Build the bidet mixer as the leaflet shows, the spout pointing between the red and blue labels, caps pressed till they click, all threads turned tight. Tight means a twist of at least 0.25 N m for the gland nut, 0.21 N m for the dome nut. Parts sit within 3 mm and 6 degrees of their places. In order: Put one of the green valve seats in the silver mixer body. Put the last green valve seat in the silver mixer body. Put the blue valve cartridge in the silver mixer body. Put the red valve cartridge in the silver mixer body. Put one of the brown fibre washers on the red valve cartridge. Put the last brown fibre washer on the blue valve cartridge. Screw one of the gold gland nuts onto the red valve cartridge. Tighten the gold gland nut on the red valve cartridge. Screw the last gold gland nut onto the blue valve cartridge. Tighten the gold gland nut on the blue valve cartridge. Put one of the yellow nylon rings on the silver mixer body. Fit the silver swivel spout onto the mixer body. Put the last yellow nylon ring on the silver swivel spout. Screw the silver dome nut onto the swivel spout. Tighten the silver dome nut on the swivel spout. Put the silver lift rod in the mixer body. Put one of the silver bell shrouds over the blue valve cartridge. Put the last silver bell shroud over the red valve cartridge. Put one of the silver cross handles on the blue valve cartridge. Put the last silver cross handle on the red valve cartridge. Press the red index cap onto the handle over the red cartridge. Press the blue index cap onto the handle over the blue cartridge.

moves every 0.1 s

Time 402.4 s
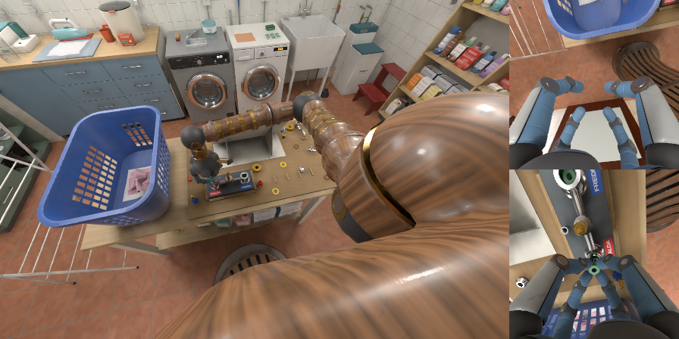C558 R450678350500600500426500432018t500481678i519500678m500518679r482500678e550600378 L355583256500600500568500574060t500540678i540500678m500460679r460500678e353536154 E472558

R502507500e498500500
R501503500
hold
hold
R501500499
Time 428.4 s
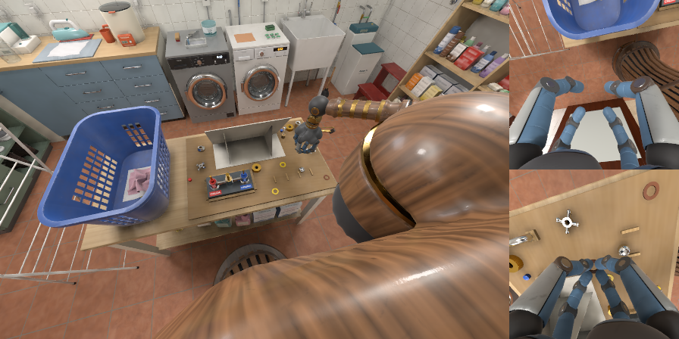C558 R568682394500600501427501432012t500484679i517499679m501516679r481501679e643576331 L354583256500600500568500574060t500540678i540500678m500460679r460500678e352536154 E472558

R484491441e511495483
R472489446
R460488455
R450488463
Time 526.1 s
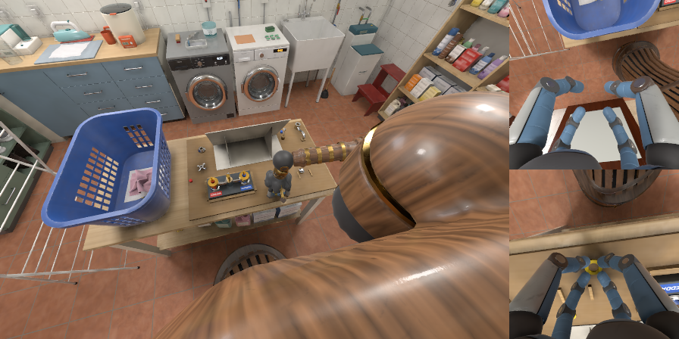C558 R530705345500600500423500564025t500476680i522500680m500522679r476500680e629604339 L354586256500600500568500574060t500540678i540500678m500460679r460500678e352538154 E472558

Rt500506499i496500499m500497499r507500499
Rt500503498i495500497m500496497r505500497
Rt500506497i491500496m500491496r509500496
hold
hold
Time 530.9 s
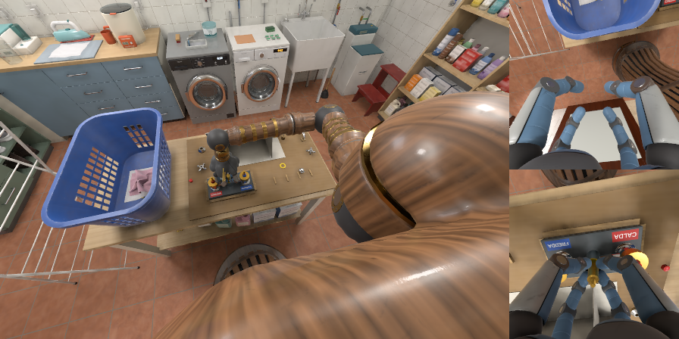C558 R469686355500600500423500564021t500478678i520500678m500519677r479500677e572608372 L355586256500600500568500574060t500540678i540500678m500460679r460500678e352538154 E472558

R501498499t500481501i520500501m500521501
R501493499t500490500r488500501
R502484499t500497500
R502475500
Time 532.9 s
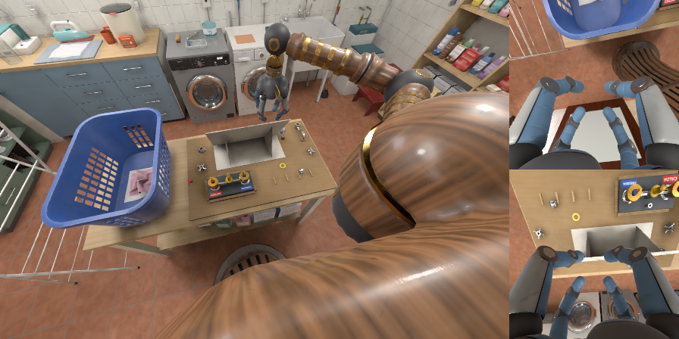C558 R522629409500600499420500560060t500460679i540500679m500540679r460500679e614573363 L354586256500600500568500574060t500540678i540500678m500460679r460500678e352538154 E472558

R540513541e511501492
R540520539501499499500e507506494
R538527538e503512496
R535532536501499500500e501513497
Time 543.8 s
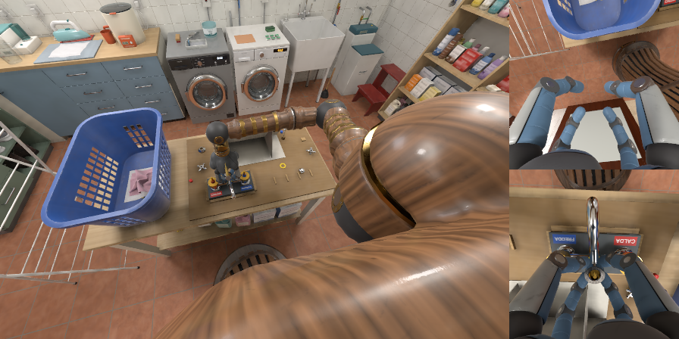C558 R470681354501600494414504550028t500476679i525500679m501525678r476500678e572604373 L355586256500600500568500574060t500540678i540500678m500460679r460500678e353538154 E472558

R502509499e499502499
R502505499e499500500
hold
R501500500
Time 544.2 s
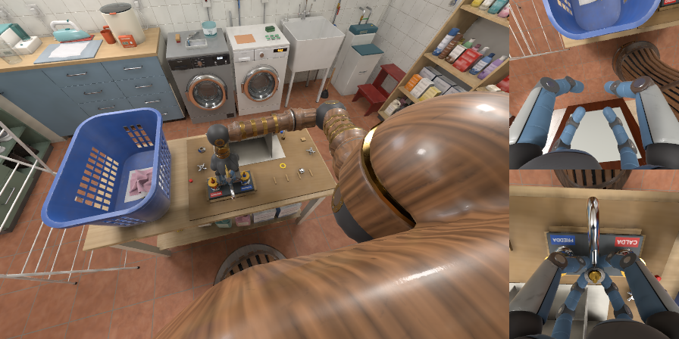C558 R470684354501600494414504550028t500477679i525500679m501525678r476500678e572605373 L355586256500600500568500574060t500540678i540500678m500460679r460500678e353538154 E472558

hold
hold
R502501499t501512494i481498490m501487494r514498493
Rt500504498i493499497m500495498r505499498
Rt500499500i501500500m500501500r499500500
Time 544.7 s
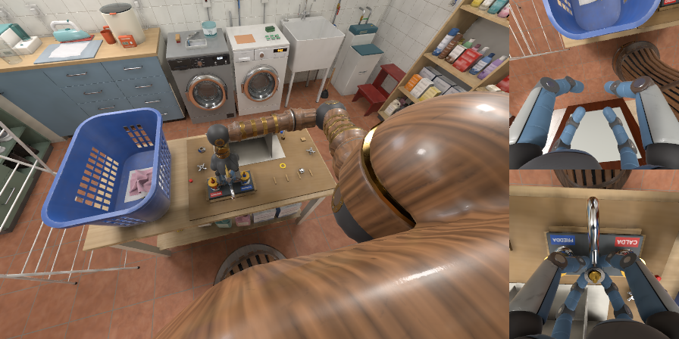C558 R470684354501600494414504550031t500475679i526500679m501526678r475500678e572605373 L355586256500600500568500574060t500540678i540500678m500460679r460500678e352538154 E472558

Rt500499500i501500500m500501500r499500500
Rt500498500i502500500m500502500r498500500
R501500500t500498500i502500500m500502500r498500500
R501497500t500494500i506500500m500505500r494500500
R501494499t500494500i505500499m500506500r494500500
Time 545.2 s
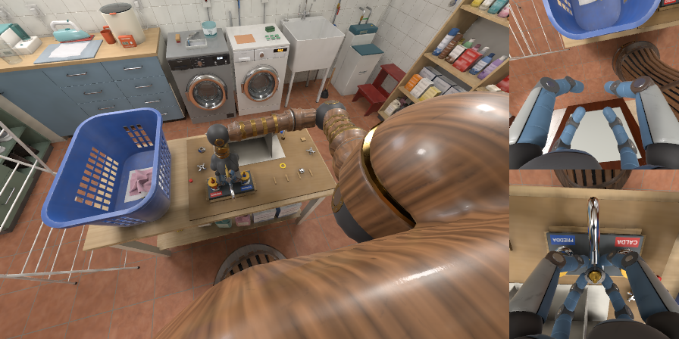C558 R470684354501600494414504550037t500472679i529500680m501529678r472500678e572605373 L355586256500600500568500574060t500540678i540500678m500460679r460500678e352538154 E472558

R502486499m500504501
R502475500m500501501
R503462501e501479508
R508455503
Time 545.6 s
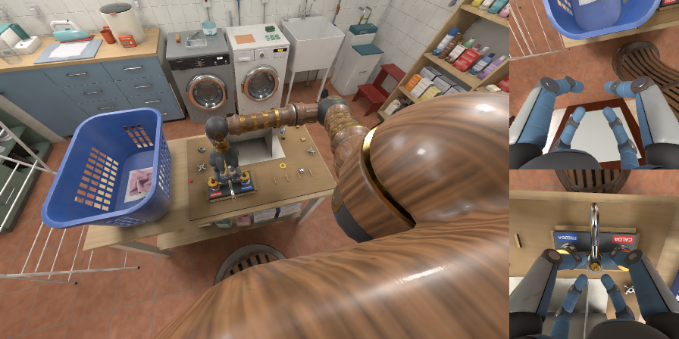C558 R470673354501600494414504550045t500468679i532500679m501533679r468500678e573599375 L355586256500600500568500574060t500540678i540500678m500460679r460500678e352538154 E472558

R524466510500499500500
R540483517501498500500m499500500
R550500521
R554512522501499500500e553496481
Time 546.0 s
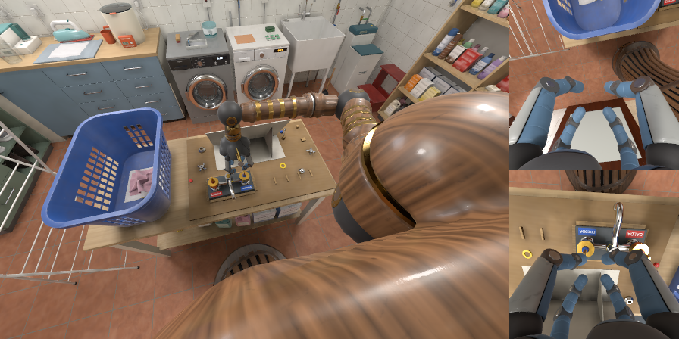C558 R486665361501600495413503549045t500468679i532500679m500532679r468500678e589594372 L355586256500600500568500574060t500540678i540500678m500460679r460500678e353538154 E472558

R554520523501498500500e551496478
R552522522501498500500e547498475
R551523522501498500500e543498474
R551523522501498500500
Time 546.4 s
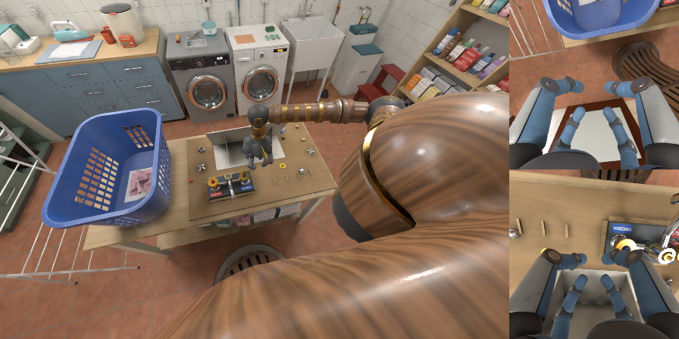C558 R508674371500600496411502546045t500468679i532500679m500532679r468500678e611593360 L354586256500600500568500574060t500540678i540500678m500460679r460500678e352538154 E472558

R551524522502499500500
R550525521502499500500
R549527521502498500500e527499475
R547530520e522499478
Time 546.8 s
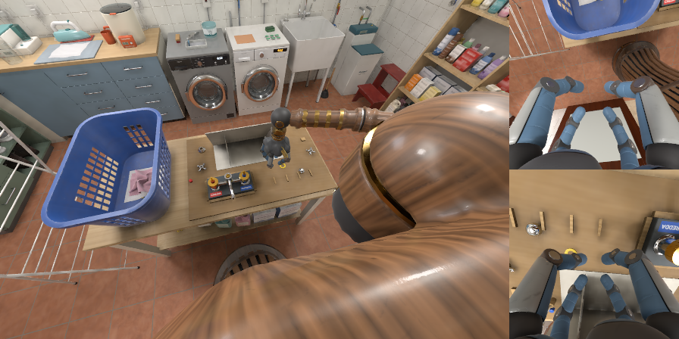C558 R531686381500600498410501543045t500468679i532500679m500532679r468500678e626593347 L354586256500600500568500574060t500540678i540500678m500460679r460500678e352538154 E472558

R539533516501499500500
R529533512501499500500
R516527506
R505519501
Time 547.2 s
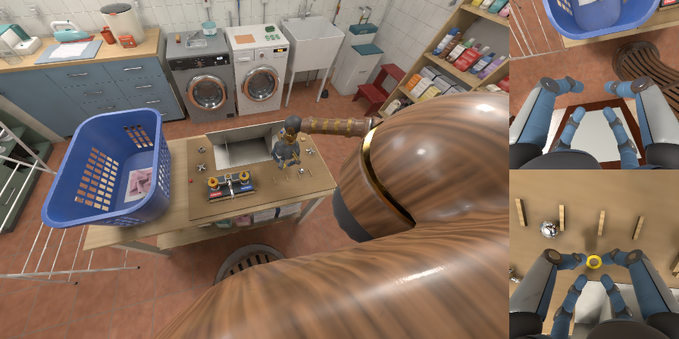C558 R544701387500600499409500542045t500468679i532500679m500532679r468500678e631596341 L354586256500600500568500574060t500540678i540500678m500460679r460500678e352538154 E472558

R500509500
hold
hold
hold
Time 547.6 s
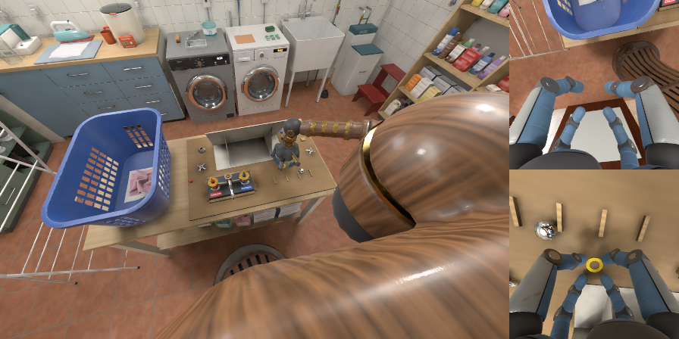C558 R544703387500600499409500542045t500468679i532500679m500532679r468500678e630598340 L354586256500600500568500574060t500540678i540500678m500460679r460500678e352538154 E472558

hold
hold
R500500499
R499500499
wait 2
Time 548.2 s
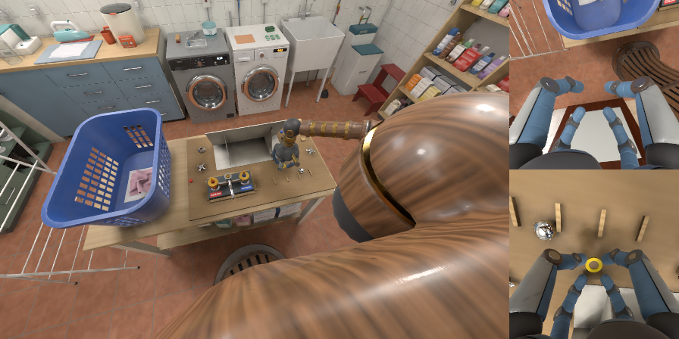C558 R543703387500600499409500542045t500468679i532500679m500532679r468500678e630598341 L354586256500600500568500574060t500540678i540500678m500460679r460500678e352538154 E472558

R501499499
hold
R501502499t500505500i496500501m500494500r504500501
R500507499
R500508499501499500500t500505500i495500500m500494500r504500500
Rt500505500i493500500m500494500r506500500
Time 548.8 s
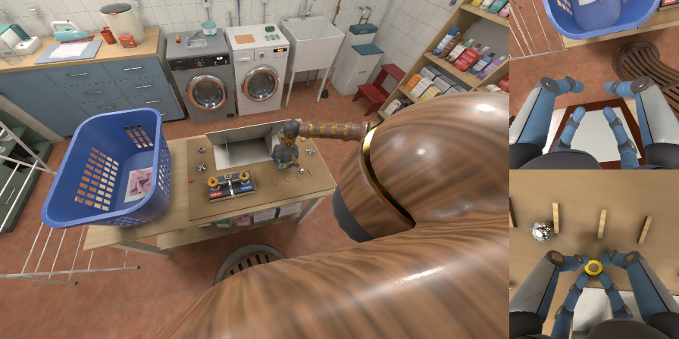C558 R543705387500600499409500542036t500472679i530500680m500528679r470500679e630599340 L354586256500600500568500574060t500540678i540500678m500460679r460500678e352538154 E472558

Rt500505500m500494500r506500500
Rt500505500i494500500m500494500
Rt500505500i493500499m500493499r506500499
Rt500501500i493500499m500498499r503500499
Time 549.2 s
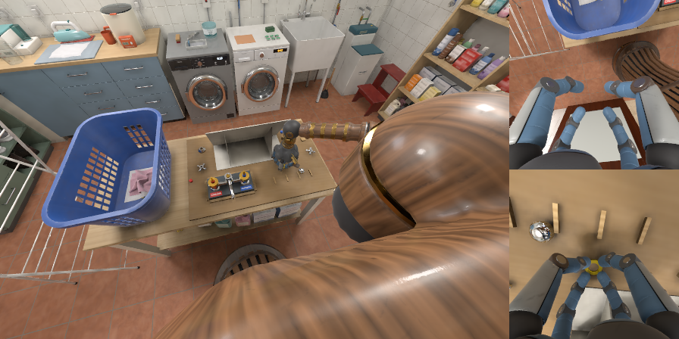C558 R543705387500600500409500541025t500478679i524500680m500522680r476500679e630599341 L354586256500600500568500574060t500540678i540500678m500460679r460500678e352538154 E472558

Ri493500499m500499499r501500499
Rt500503498i497500498m500496498r503500499
Rt500507497i494500496m500492496r507500497
Ri493500496m500491496r508500497
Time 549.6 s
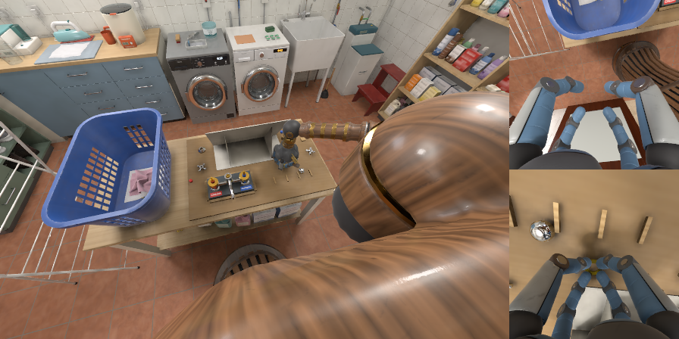C558 R543705387500600500409500541021t500479679i519500679m500520678r478500678e630599341 L354586256500600500568500574060t500540678i540500678m500460679r460500678e352538154 E472558

hold
Ri494500497m500493497
R501501500
R501499500
R501493499
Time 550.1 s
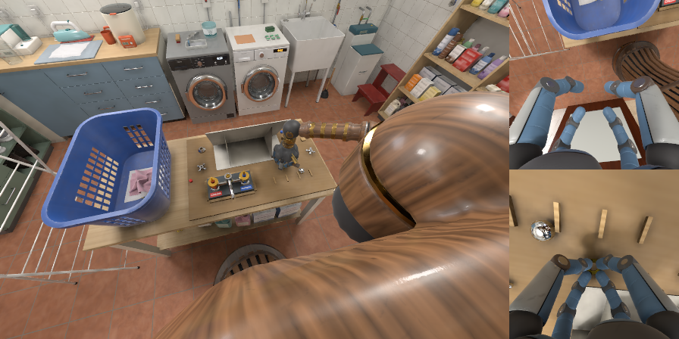C558 R543705387500600500409500541016t500482678i519500678m500518678r479499678e630599340 L354586256500600500568500574060t500540678i540500678m500460679r460500678e352538154 E472558

R500484499t500503499i495500498m500495498r505501498
R494473496
R483464492e497483512
R471460487i495500497m500495497r506501497
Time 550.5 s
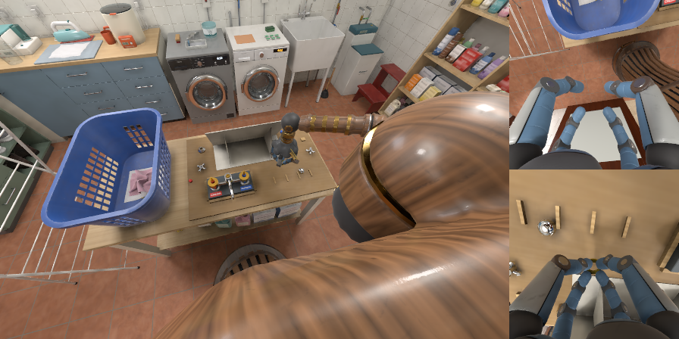C558 R538691385500600501409500542016t500482678i518500678m500518678r479499679e630594342 L354586256500600500568500574060t500540678i540500678m500460679r460500678e352538154 E472558

R462463482t500503498i494500497m500494497
R456469479
R452474478
R450477477e463501531
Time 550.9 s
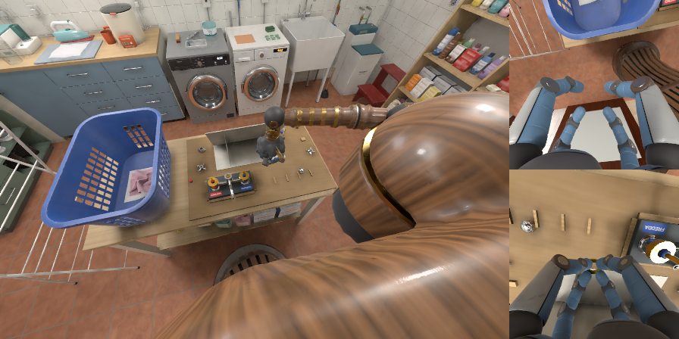C558 R518678376500600501409500542016t500482678i518500678m500518678r479500679e621592353 L354586256500600500568500574060t500540678i540500678m500460679r460500678e352538154 E472558

R450479477e459501531
R450481477e456504529
R450481476e453505527
R450482476e449503526
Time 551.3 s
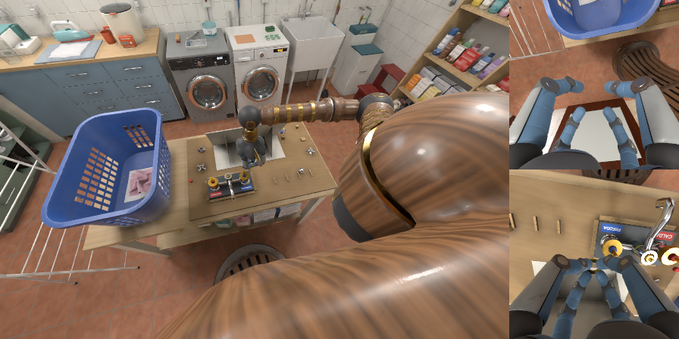C558 R495669366501600500409500542016t500482678i518500678m500518678r479500679e602593366 L354586256500600500568500574060t500540678i540500678m500460679r460500678e352538154 E472558

R451483477
R456487479
R462491482
R470497485
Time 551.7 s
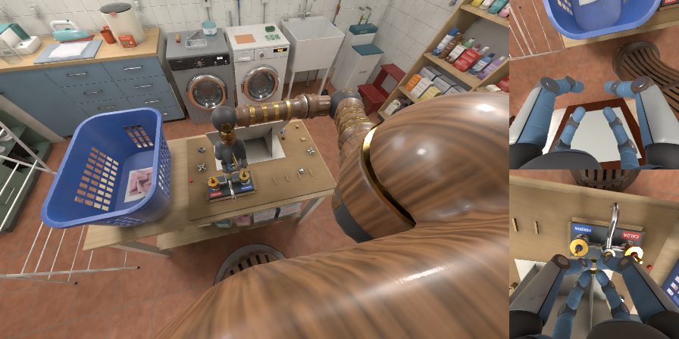C558 R476664357501600500409500542016t500482678i518500678m500518678r479500679e580594375 L355586256500600500568500574060t500540678i540500678m500460679r460500678e353538154 E472558

R477503488e472503506
R485507492
R492509496
R498510498
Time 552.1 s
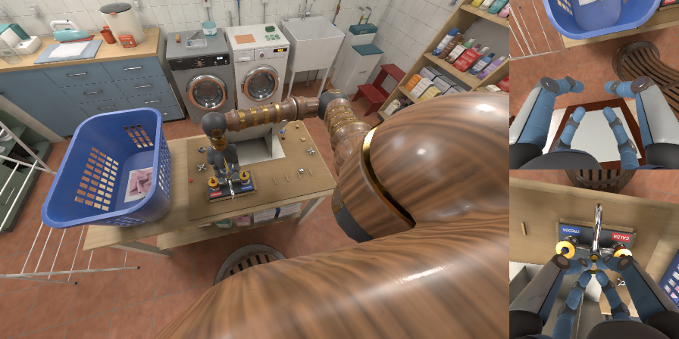C558 R470668354501600500409500542016t500482678i518500678m500518678r479500679e571596376 L355586256500600500568500574060t500540678i540500678m500460679r460500678e353538154 E472558

R501509499
R501506500i496500497m500495497r505500497
Rt500502499i497500498m500496498r504500498
hold
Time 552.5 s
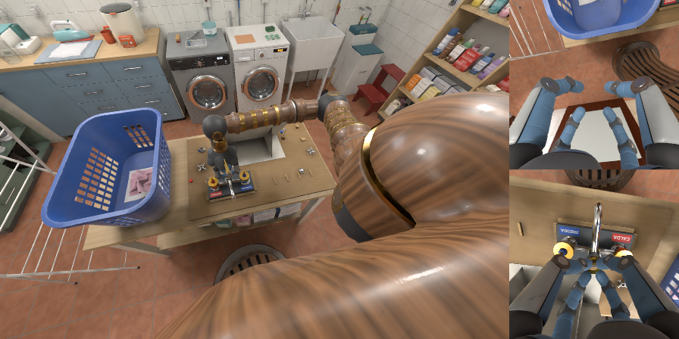C558 R469670354500600500409500542016t500482678i519500678m500518678r479500678e571598376 L355586256500600500568500574060t500540678i540500678m500460679r460500678e352538154 E472558

hold
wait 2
R503500499
hold
hold
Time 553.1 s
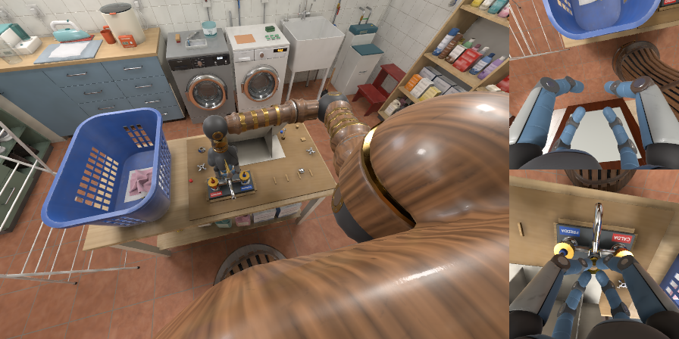C558 R470670354500600500409500542016t500482678i519500678m500518678r479500678e572598376 L355586256500600500568500574060t500540678i540500678m500460679r460500678e352538154 E472558

R501499500
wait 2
R500501499
R500503499
R500507500
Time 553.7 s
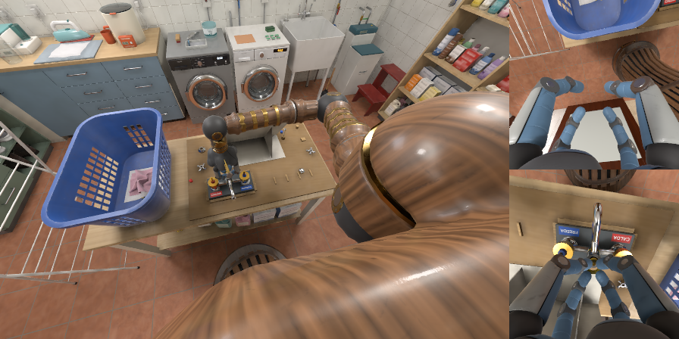C558 R469671354500600500409500541016t500482678i519500678m500518678r479500678e571599376 L355586256500600500568500574060t500540678i540500678m500460679r460500678e352538154 E472558

R501510500
R502509499
R501506500
R501504500
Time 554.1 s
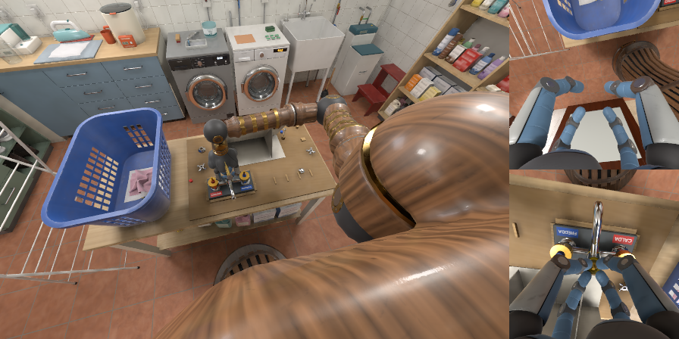C558 R469675354500600500409500542016t500482678i519500678m500518678r479500678e571601375 L355586256500600500568500574060t500540678i540500678m500460679r460500678e352538154 E472558

R501504499
hold
hold
hold
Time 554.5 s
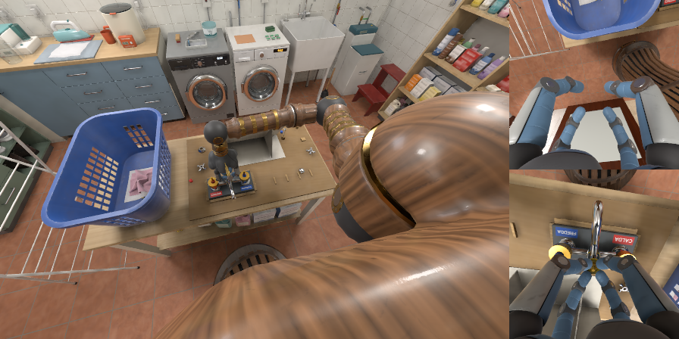C558 R469676354500600500409500542016t500481678i519500678m500518678r479500678e571601375 L355586256500600500568500574060t500540678i540500678m500460679r460500678e352538154 E472558

hold
R502501500t500500499i498500498m500498498r502500498
Rt500494500i505500500m500505500r496500500
Rt500488501i511500501m500512501r490500501
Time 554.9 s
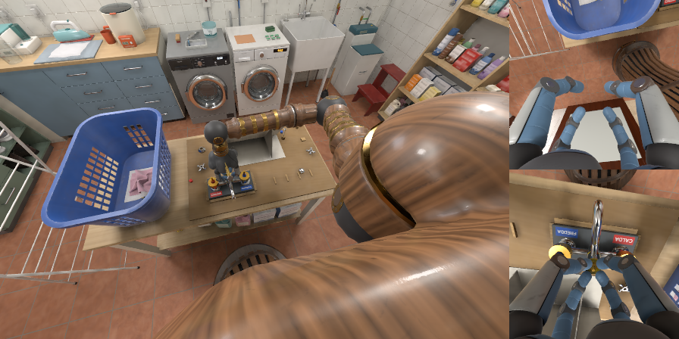C558 R469676354500600500409500541018t500480678i520500677m500518677r480500677e571601375 L355586256500600500568500574060t500540678i540500678m500460679r460500678e352538154 E472558

R501499499t500487501i512500501m500514501r488500501
R501497499t500492501m500511501
R501494499
R502486500
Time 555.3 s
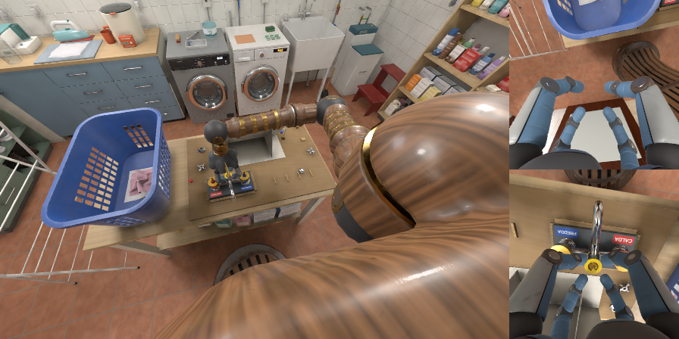C558 R469675354500600500409500542043t500468679i531500678m500531679r468500678e571601375 L355586256500600500568500574060t500540678i540500678m500460679r460500678e352538154 E472558

R505478501500499500500e502487504
R520478505500492500500e519480503
R538482508500483500500
R551491511500475500500
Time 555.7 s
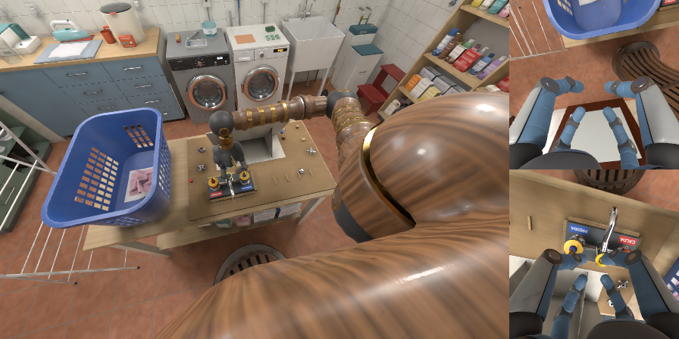C558 R478666356500600501404500529045t500468679i532500678m500532679r468500678e581593375 L355586256500600500568500574060t500540678i540500678m500460679r460500678e353538154 E472558

R557500513499470500500
R558505514499469500500e556477481
R558508513500468499500e553475479
R557509513500468499500e549476476
